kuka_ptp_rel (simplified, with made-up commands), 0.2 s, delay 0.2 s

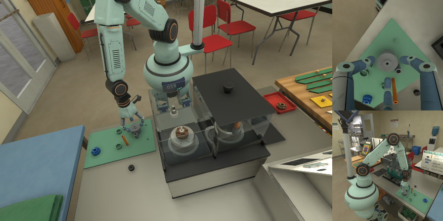R joints 42 37 122 21 16 -74, 271 -279 787, 0 0 -100, 98 21 0, 64, tips 0 -40 146, 35 20 146, -34 20 146. Torso joints 269. Base. Camera 868 -132 1418, -71 5 -70, 21 97 -15

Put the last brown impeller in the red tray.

PTP_REL {A1 -0.58, A2 -7.55, A3 -0.51, A4 -3.73, A5 7.81, A6 4.69}
GRIP(65.9)
